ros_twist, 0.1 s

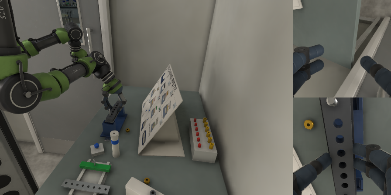R 363 -118 104, 1 -1 -100, -70 72 -2, 25, tips 0 -22 145, 12 21 146, -12 21 146. L 386 199 200, 50 -19 -85, -56 67 -48, 50, tips 0 34 146, 12 -33 147, -12 -33 147. Base. Camera 74 -750 533, 53 70 -47, 80 -60 2

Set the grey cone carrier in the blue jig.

right_twist: {linear: {x: -0.003, y: -0.002, z: -0.027}, angular: {x: 0.00, y: 0.00, z: 0.00}}
right_gripper: {position: 0.010}
right_thumb: {thumb_x: 0.000, thumb_y: 0.000, thumb_z: 0.000}
right_index: {index_x: 0.000, index_y: 0.000, index_z: 0.000}
right_middle: {middle_x: 0.000, middle_y: 0.000, middle_z: 0.000}
left_twist: {linear: {x: 0.000, y: 0.000, z: 0.000}, angular: {x: 0.00, y: 0.00, z: 0.00}}
left_gripper: {position: 0.050}
left_thumb: {thumb_x: 0.000, thumb_y: 0.000, thumb_z: 0.000}
left_index: {index_x: 0.000, index_y: 0.000, index_z: 0.000}
left_middle: {middle_x: 0.000, middle_y: 0.000, middle_z: 0.000}
cmd_vel: {linear: {x: 0.000, y: 0.000}, angular: {z: 0.00}}
